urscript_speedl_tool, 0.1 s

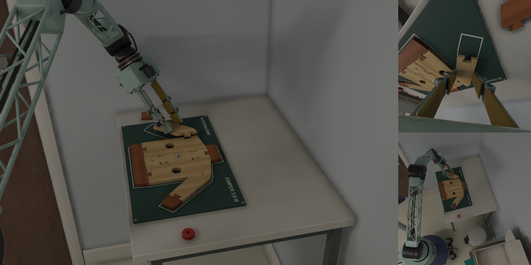R -129 845 1428, 52 80 -29, 49 0 87, 54. Base. Camera 903, -2 53 85, 100 3 0

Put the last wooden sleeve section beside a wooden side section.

speedl(in_tool([0.012, 0.000, 0.017, 0.00, 0.00, 0.00]), a=5)
rq_move(192)
set_base([0.000, 0.000, 0.00])
